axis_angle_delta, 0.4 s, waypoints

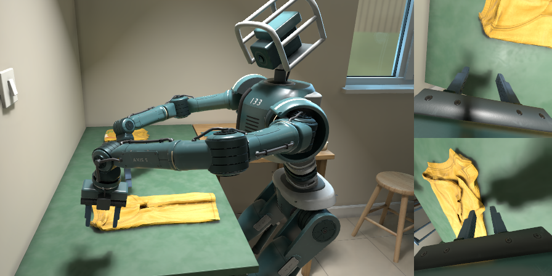R 532 -55 51, -7 46 -89, 12 -88 -47, 30. L 581 246 95, 17 -17 -97, -99 -6 -16, 58. Base. Camera 436 1079 616, -15 -93 -33, -99 15 3

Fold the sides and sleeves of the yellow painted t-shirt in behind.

right position: -0.3 0.8 -2.4; rotation: 0.94 0.22 -0.26 3.5
left position: 0.0 0.0 0.0
base: 0.0 0.0 0.0
